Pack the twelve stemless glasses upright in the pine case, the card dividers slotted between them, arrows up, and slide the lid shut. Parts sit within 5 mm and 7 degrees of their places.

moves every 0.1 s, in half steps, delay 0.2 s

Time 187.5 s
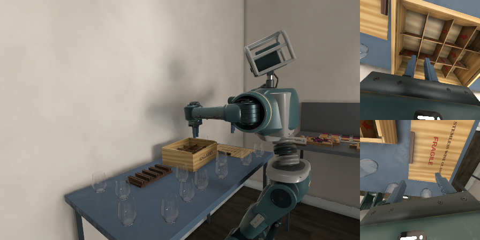C509 R593577598500600500534500594076e661506624 L526583591500600501441501419022e516529515

L499500498 B488530498
B489529498
B490526498
B493519499
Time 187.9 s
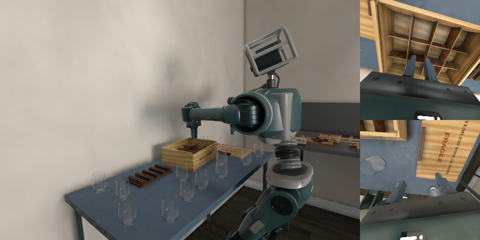C509 R589577586500600500534500594076e658506612 L522583579500600501440501420022e512529504

B496511499
hold
hold
hold
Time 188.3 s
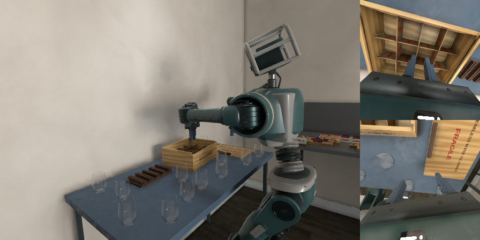C509 R587577577500600500534500594076e655506603 L520583570501600501440501420022e509529495

hold
hold
hold
L497500482500508500540
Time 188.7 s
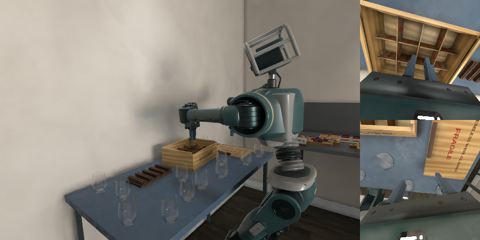C509 R587577578500600500535500594076e656506603 L520583571500600501440501420022e509529496

L491502462500516500540
L487502445500524500540
L486502434500530500540
L484502425500534500533
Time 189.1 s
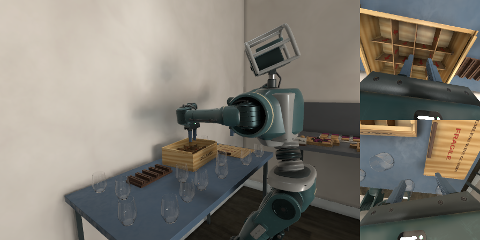C509 R587577578500600500535500594076e656506603 L518583565500600501434501425039e506530492

L483502420499536498500
L484502418497536500500e464496427
L482502416498538501500
L481502417500538500500
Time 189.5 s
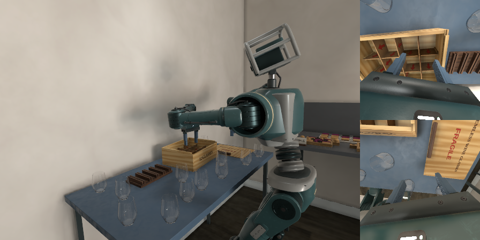C509 R587577578500600500535500594076e656506603 L515583549501600501417501444075e496531477

R498500497 L482504419499536498500
R490502480500498500500 L482504419497536500500
R480506460500496500500 L484502418498536501500
R470510435500494500500 L482502416500536500500
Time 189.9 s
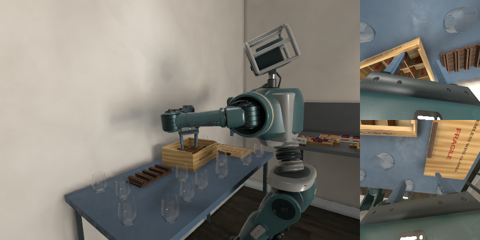C509 R586577577500600500535500594076e655506603 L511584531501600501405501470076e490531460

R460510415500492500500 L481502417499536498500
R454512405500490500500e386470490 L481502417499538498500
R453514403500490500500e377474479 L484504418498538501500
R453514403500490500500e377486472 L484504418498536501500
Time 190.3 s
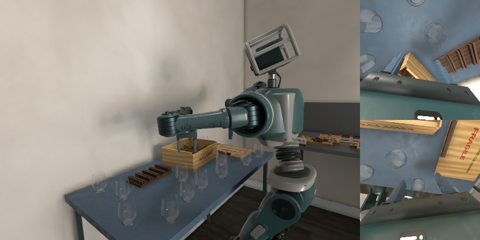C509 R579579562500600500530500596076e641502604 L507584513501600501400501497076e488531441

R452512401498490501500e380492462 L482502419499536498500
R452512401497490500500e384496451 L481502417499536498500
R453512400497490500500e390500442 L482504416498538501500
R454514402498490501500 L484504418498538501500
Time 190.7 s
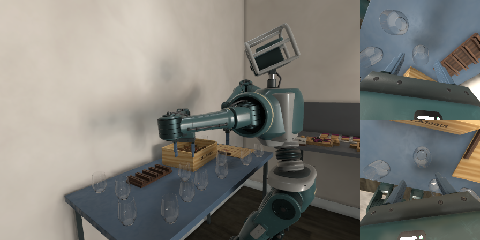C509 R569582541500600501522499598076e614498597 L504585495501600501403501525076e491530422

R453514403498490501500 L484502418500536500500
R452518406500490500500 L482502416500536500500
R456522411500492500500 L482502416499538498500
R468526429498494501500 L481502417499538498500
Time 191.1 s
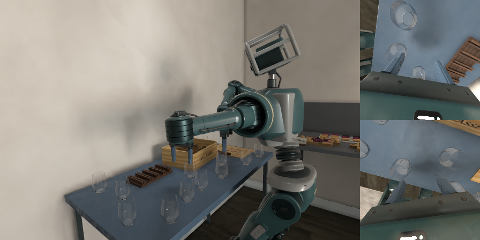C509 R559585520501600500515500599076e591499583 L500585477501600501413500550076e499529403

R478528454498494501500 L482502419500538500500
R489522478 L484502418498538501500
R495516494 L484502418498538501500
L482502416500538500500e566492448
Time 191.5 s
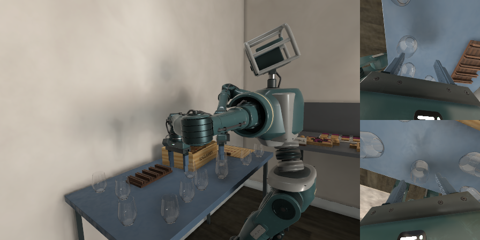C509 R553591506501600500510500600076e578504571 L496586459501600500431500572076e512526387

L482502416500538500500
R501500502 L482504416500538500500
L482506419500538500500
L482508419498536501500
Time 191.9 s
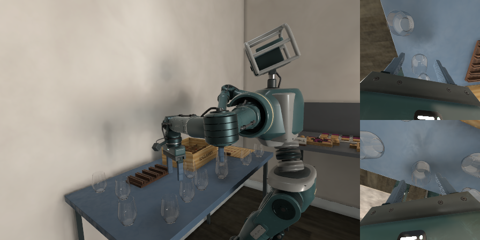C509 R552592506500600500510500600076e577506570 L492586441501600500454500589076e526524376

L484512422498536501500
L488518437500530500500e538498484
L491522457500520500500e521502492
L495520479e507500500
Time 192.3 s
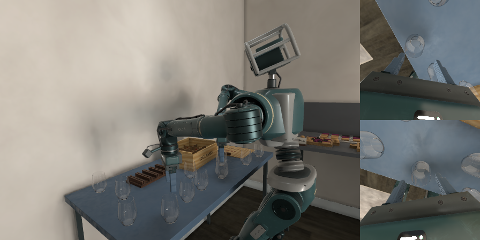C509 R552592506500600500510500600076e577505570 L489588423501600500478500598076e539521370

Re502502499 L498516494
Le498502501
L500500500500500500500
hold
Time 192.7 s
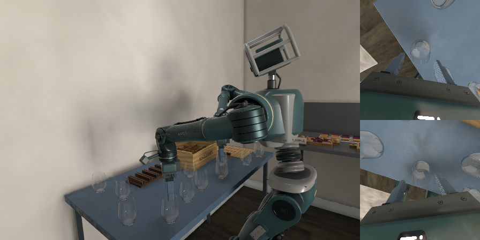C509 R552592506500600500510500600076e577506570 L488592420500600500484500599076e541521369

hold
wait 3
L498500501
hold
hold
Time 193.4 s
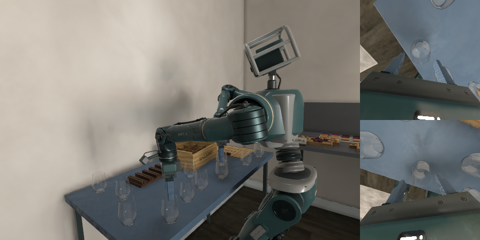C509 R552592506500600500510500599076e577506570 L488592419501600500484500599076e541521369

hold
R503516500502500499500
R507530502502498499500
R506534501
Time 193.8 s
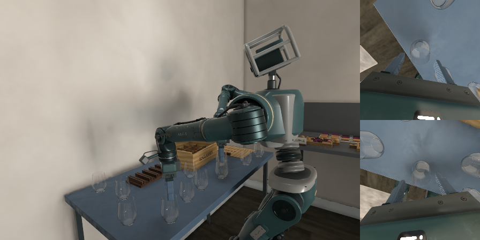C509 R552592506500600500510500600076e577506570 L488592420501600500484500599076e541521369

R503528500
R500516500
hold
hold
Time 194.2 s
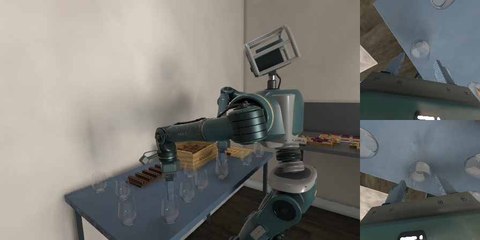C509 R553599506501600500509500600076e576509569 L488592420501600500484500599076e541521369

R500500500500500500477
hold
hold
hold
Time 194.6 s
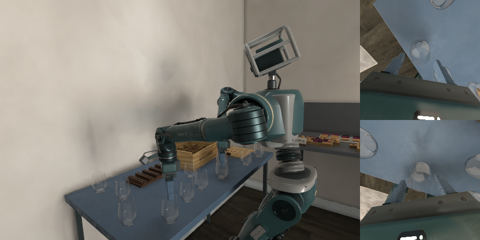C509 R553599506501600500509500600070e575509569 L488592420501600500484500599076e541521369

hold
hold
R500496500500500500492
R500478500
R498454501
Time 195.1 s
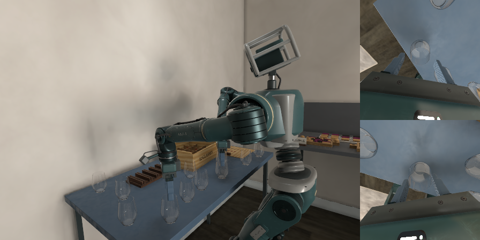C509 R553599506501600500509499600058e575509569 L488592420501600500484500599076e541521369

R498428507
R495406514
R489400528503500500500
R481404544
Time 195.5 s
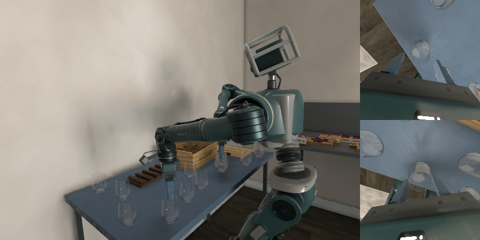C509 R553587507501600500509500600058e578505571 L488592420501600500484500599076e541521369

R470420564503500500500
R465438581506500501500
R459462593506500501500
R455480601506500501500
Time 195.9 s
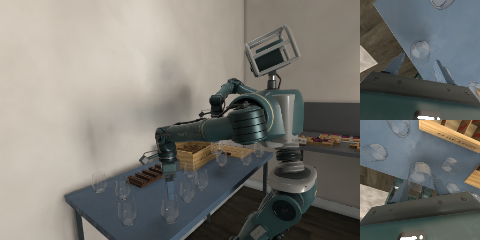C509 R548568518500600502509498600058e587496577 L488592420501600500484500599076e541521369

R456492605507500500500
R455494603508500501500
R455496603507500502500e518506517
R456496602507500502500
